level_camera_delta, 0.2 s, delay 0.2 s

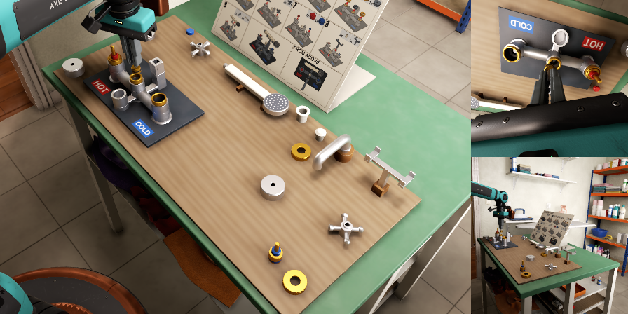R -215 650 801, 0 100 -1, -93 1 38, 5. Camera 790, 1 78 63, 100 -1 0

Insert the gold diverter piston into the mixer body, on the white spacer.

R492511509501500500495
